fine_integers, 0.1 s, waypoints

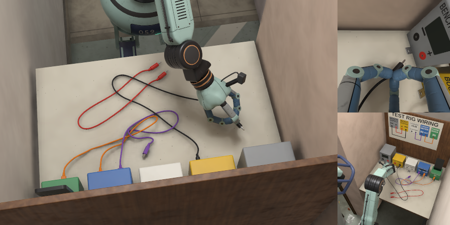R 554 167 61, 47 51 -72, 77 -64 6, 2, tips 0 -10 132, 5 3 129, -8 6 133. Base. Camera 1126 -98 1328, -44 6 -90, 16 99 -1
55411,16693,6069,-24211,-11737,-10069,175,0,-1039,13228,513,282,12921,-846,603,13281,0,0,0

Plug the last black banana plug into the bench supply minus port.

56988,20558,5457,-24642,-8605,-10605,0,0,-339,12828,13,-17,12621,154,-97,12581,25,15,0
